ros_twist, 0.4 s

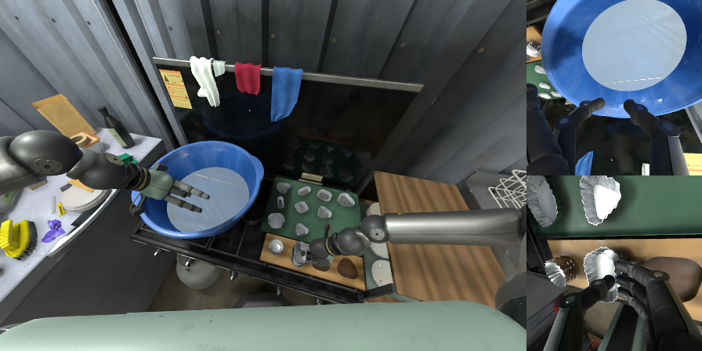R 329 -176 746, 11 39 -91, -26 -88 -41, 0, tips 0 -8 143, 23 9 146, 0 10 145, -23 9 146. L 475 252 1006, 41 -28 -87, 57 82 1, 27, tips 0 23 145, 23 -102 129, 0 -21 146, -23 -103 129. Base. Head -2 50. Camera 130 -2 1478, 64 -2 -77, -3 -100 0

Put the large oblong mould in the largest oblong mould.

right_twist: {linear: {x: 0.000, y: 0.000, z: 0.000}, angular: {x: 0.00, y: 0.00, z: 0.00}}
right_gripper: {position: 0.008}
right_thumb: {thumb_x: 0.000, thumb_y: -0.012, thumb_z: 0.001}
right_index: {index_x: 0.000, index_y: 0.011, index_z: 0.001}
right_middle: {middle_x: 0.000, middle_y: 0.011, middle_z: 0.001}
right_ring: {ring_x: 0.000, ring_y: 0.011, ring_z: 0.001}
left_twist: {linear: {x: 0.000, y: 0.000, z: 0.000}, angular: {x: 0.00, y: 0.00, z: 0.00}}
left_gripper: {position: 0.027}
left_thumb: {thumb_x: 0.000, thumb_y: 0.000, thumb_z: 0.000}
left_index: {index_x: 0.000, index_y: 0.000, index_z: 0.000}
left_middle: {middle_x: 0.000, middle_y: 0.000, middle_z: 0.000}
left_ring: {ring_x: 0.000, ring_y: 0.000, ring_z: 0.000}
cmd_vel: {linear: {x: 0.000, y: 0.000}, angular: {z: 0.000}}
head: {pan: 0.00, tilt: 0.00}
